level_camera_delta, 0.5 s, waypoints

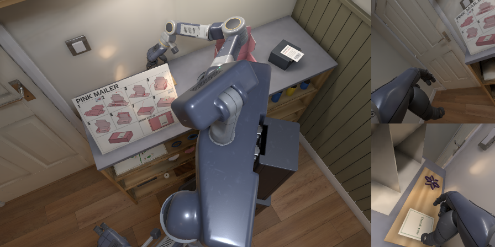R -186 1033 880, 2 100 -5, -96 0 -29, 51, tips 15 2 124, 16 92 125, 6 44 74, -10 40 66, -21 39 60. L -300 975 87, -37 90 23, 76 44 -48, 65, tips 15 -7 124, 24 -87 125, 6 -86 125, -10 -40 66, -22 -39 60. Base. Camera 1961, -4 88 47, 100 4 0

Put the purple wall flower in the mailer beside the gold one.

R325517410497496499501t500499501i500500500m500500500r500500500l500499499 L500500500500500500501t500500500i500500500m500501501r500500500l500500500 B500500500
